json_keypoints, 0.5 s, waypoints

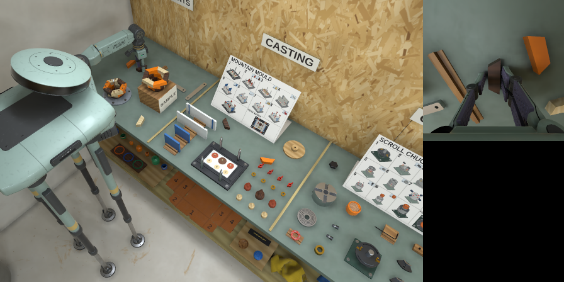R 741 294 25, 0 0 -100, 35 94 0, 32. Base. Camera -206 -911 1318, 49 34 -81, 62 -78 5
{"arm": {"points": [740.6, 293.9, 144.8, 731.7, 269.7, 24.7, 750.1, 318.4, 24.8]}, "base": [0.0, 0.0, 0.000]}

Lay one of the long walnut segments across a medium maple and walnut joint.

{"arm": {"points": [740.6, 294.0, 144.8, 735.0, 278.6, 24.8, 746.8, 309.8, 24.9]}, "base": [0.0, 0.1, 0.000]}
